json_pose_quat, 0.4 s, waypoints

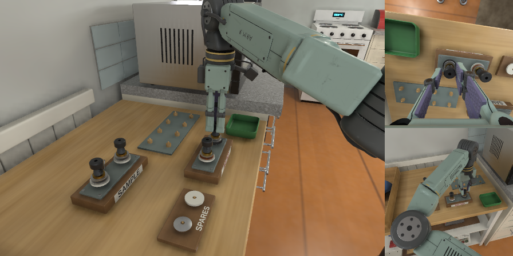R 701 -2 91, 0 0 -100, -6 100 0, 32. Camera 620 544 369, 22 -85 -48, -97 -26 1
{"arm": {"position": [0.701, -0.002, 0.091], "rotation": [0.001, 0.028, -1.000, 0.001], "gripper": 0.032}}

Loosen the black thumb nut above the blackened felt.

{"arm": {"rotation": [0.001, -0.128, -0.992, 0.001]}}
